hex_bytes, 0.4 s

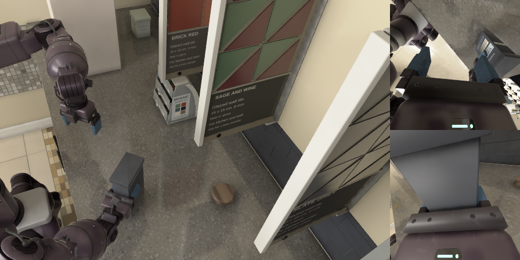R -146 1012 600, 33 -11 94, 94 0 -33, 58. L -302 854 734, 2 100 2, 94 -1 -34, 94. Camera 2077, 6 76 65, 100 -9 0

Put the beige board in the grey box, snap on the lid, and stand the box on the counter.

72D82E7B58008008007BF7FA7EE7FB800800800000
